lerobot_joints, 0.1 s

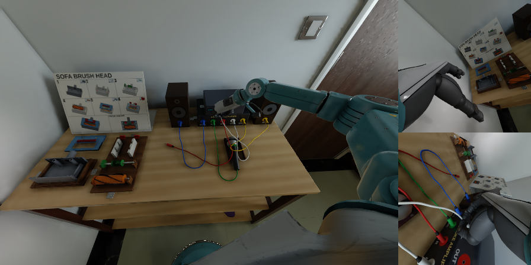R joints 77 64 -74 92 96 -43 -61, 583 -321 108, 40 -13 -91, 31 95 0, 0, tips 18 37 106, 19 52 108, 7 44 71. L joints 101 73 -38 113 88 -110 36, 418 379 418, 0 0 -100, -100 0 0, 96, tips 15 12 123, 21 -106 124, 4 -106 125. Torso joints 257. Base. Head -23 47. Camera 161 -31 531, 63 -27 -73, -39 -92 0
{"right_j1.pos": 76.5, "right_j2.pos": 64.3, "right_j3.pos": -74.4, "right_j4.pos": 92.2, "right_j5.pos": 96.0, "right_j6.pos": -43.5, "right_j7.pos": -60.8, "right_grip.pos": 0, "right_thumb_x.pos": 18.2, "right_thumb_y.pos": 37.4, "right_thumb_z.pos": 105.9, "right_index_x.pos": 19.5, "right_index_y.pos": 51.6, "right_index_z.pos": 107.6, "right_middle_x.pos": 6.6, "right_middle_y.pos": 44.1, "right_middle_z.pos": 70.5, "left_j1.pos": 101.1, "left_j2.pos": 72.9, "left_j3.pos": -38.2, "left_j4.pos": 113.5, "left_j5.pos": 87.5, "left_j6.pos": -109.7, "left_j7.pos": 35.5, "left_grip.pos": 100, "left_thumb_x.pos": 15.2, "left_thumb_y.pos": 12.0, "left_thumb_z.pos": 123.1, "left_index_x.pos": 21.2, "left_index_y.pos": -105.6, "left_index_z.pos": 124.2, "left_middle_x.pos": 4.1, "left_middle_y.pos": -106.2, "left_middle_z.pos": 125.3, "t1.pos": 257.0, "forward.pos": 0.0, "left.pos": 0.0, "turn_left.pos": 0.0, "pan.pos": -23.2, "tilt.pos": 47.0}

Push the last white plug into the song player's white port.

{"right_j1.pos": 76.8, "right_j2.pos": 63.2, "right_j3.pos": -73.9, "right_j4.pos": 89.7, "right_j5.pos": 97.0, "right_j6.pos": -44.2, "right_j7.pos": -62.5, "right_grip.pos": 0, "right_thumb_x.pos": 19.7, "right_thumb_y.pos": 50.7, "right_thumb_z.pos": 98.4, "right_index_x.pos": 22.0, "right_index_y.pos": 39.1, "right_index_z.pos": 99.1, "right_middle_x.pos": 6.6, "right_middle_y.pos": 44.1, "right_middle_z.pos": 68.3, "left_j1.pos": 101.1, "left_j2.pos": 72.7, "left_j3.pos": -38.3, "left_j4.pos": 113.4, "left_j5.pos": 87.3, "left_j6.pos": -109.7, "left_j7.pos": 35.5, "left_grip.pos": 100, "left_thumb_x.pos": 15.2, "left_thumb_y.pos": 12.0, "left_thumb_z.pos": 123.1, "left_index_x.pos": 21.2, "left_index_y.pos": -105.6, "left_index_z.pos": 124.2, "left_middle_x.pos": 4.1, "left_middle_y.pos": -106.2, "left_middle_z.pos": 125.3, "t1.pos": 257.0, "forward.pos": 0.1, "left.pos": 0.0, "turn_left.pos": 0.0, "pan.pos": -23.0, "tilt.pos": 47.0}
